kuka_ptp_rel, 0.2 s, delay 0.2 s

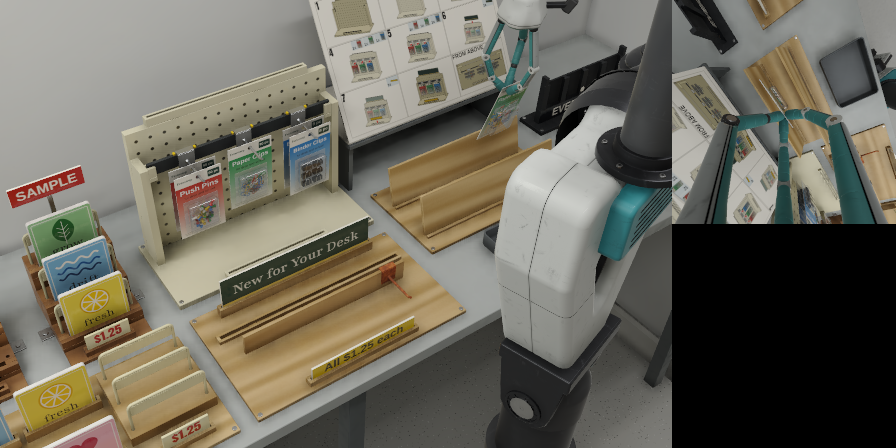R joints 76 95 -78 100 -94 85 82, 392 -544 231, 7 -6 -100, -24 97 -8, 0, tips 0 -6 199, 7 4 200, -4 2 199. Torso joints 500. Base. Camera -210 652 1048, 48 -57 -66, -76 -65 0

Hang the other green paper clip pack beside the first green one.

PTP_REL {A1 -0.08, A2 -5.47, A3 0.98, A4 1.50, A5 -1.75, A6 1.60, A7 6.56}
